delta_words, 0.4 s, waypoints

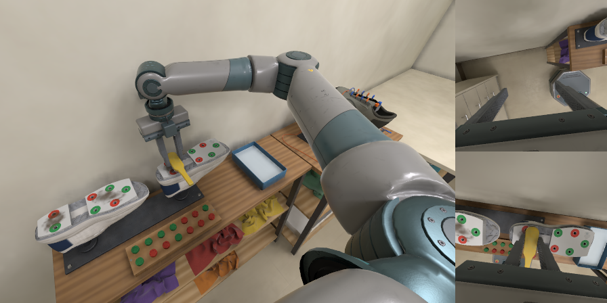R -169 463 449, 1 100 0, 82 0 58, 34. L -648 359 -65, 0 100 0, 83 0 55, 128. Base. Head -33 44. Camera 654, 0 69 72, 100 0 0

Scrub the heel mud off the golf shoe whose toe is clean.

R left 20 down 2 near 20 cw 1 close 34 L right 1 up 1 away 1 tipaway 0 B500500500
